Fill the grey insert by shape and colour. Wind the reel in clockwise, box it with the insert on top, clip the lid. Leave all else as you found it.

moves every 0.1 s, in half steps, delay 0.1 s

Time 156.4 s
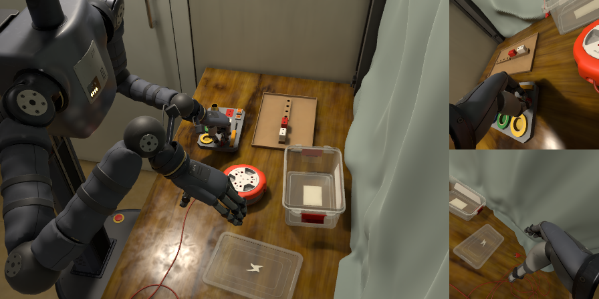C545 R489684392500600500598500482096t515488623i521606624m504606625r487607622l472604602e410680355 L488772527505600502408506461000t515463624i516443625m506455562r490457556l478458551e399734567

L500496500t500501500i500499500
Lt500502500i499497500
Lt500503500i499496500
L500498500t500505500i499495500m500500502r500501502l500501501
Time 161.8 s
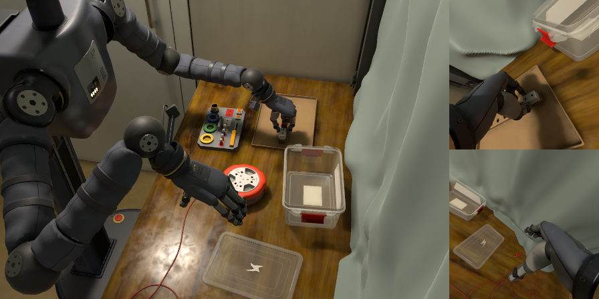C545 R489684392500600500598500482096t515488623i521606624m504606625r487607622l472604602e410680355 L541770538504600499401504516007t515469624i515439625m507456569r491460561l480461555e442724576

Lm500500497r499500497l500499498
L500492500
L500478500m500500497r500499498
L496458502l500499499
L488438505
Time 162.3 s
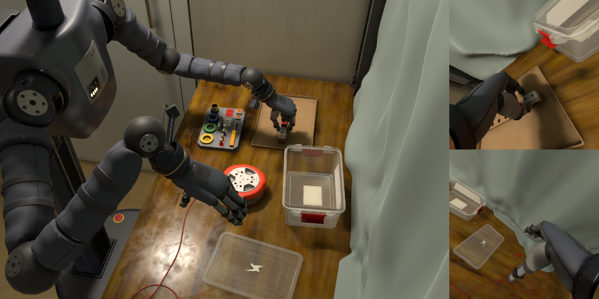C545 R489684392500600500598500482096t515488623i521606624m504606625r487607622l472604602e410680355 L541768538504600499401504516007t515469624i515439625m507456565r490460558l479460552e443724577

L468440514m500499498r499499499e486486539
L442458526
L421476534r499499499l500499499
L413490537500498500500
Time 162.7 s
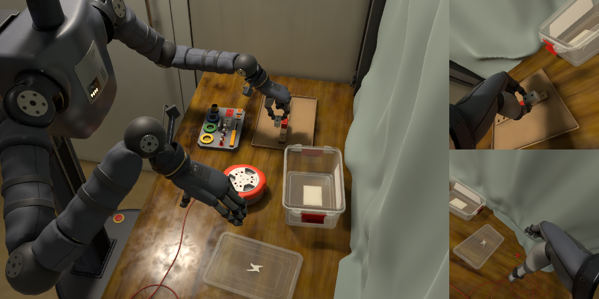C545 R489685391500600500598500482096t515488623i521606624m504606625r487607622l472604602e410680355 L534756541504600499401504516007t515469624i515439625m507455563r490459557l479459552e439721585

L411500538
L411504538
L413504537
L413502537
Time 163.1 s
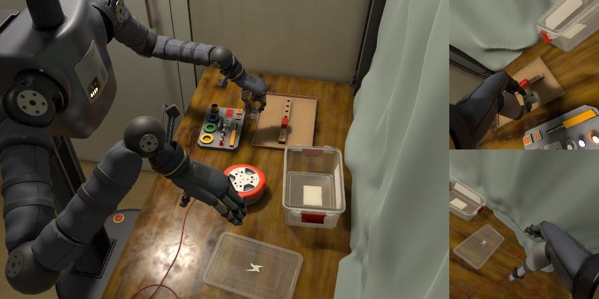C545 R489684392500600500598500482096t515488623i521606624m504606625r487607622l472604602e410680355 L515755549505600499401505515007t515469624i515439625m507455562r490458556l478458551e421718596

L420504532500498503500
L432510527
L450516522
L469522513
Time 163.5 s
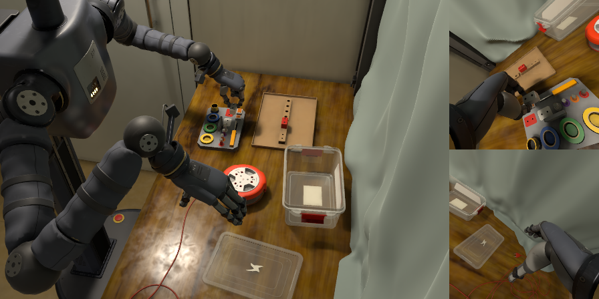C545 R489684392500600500598500482096t515488623i521606624m504606625r487607622l472604602e410680355 L497756556504600499401504514007t515469624i515439625m507455562r490458556l478458551e404711604

L486518506
L496510502
hold
hold
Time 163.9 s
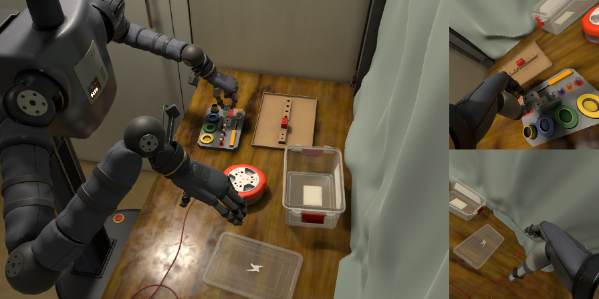C545 R489684392500600500598500482096t515488623i521606624m504606625r487607622l472604602e410680355 L493760558504600499401504514007t515469624i515439625m507455562r490458556l478458551e399710605

hold
L500512500
L500526497500498500500
L500534497
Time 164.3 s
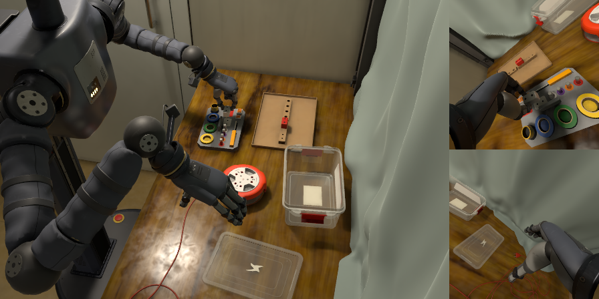C545 R489684392500600500598500482096t515488623i521606624m504606625r487607622l472604602e410680355 L493762558504600499401504514007t515469624i515439625m507455562r490458556l478458551e399710604

L500534500
L500526500
L500516500
hold
